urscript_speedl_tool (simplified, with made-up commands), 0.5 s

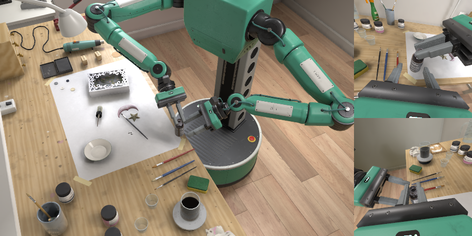R 10 973 853, 35 48 -81, -92 0 -40, 19. L 46 1013 852, -86 46 -20, -23 -1 97, 58. Camera 1915, 0 75 66, 100 0 0

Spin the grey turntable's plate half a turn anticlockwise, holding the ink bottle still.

right: speedl(in_tool([-0.008, 0.119, -0.056, -0.19, 0.01, 0.10]), a=5)
right: rq_move(215)
left: speedl(in_tool([-0.031, -0.173, -0.098, 0.12, -0.31, -0.47]), a=5)
left: rq_move(135)
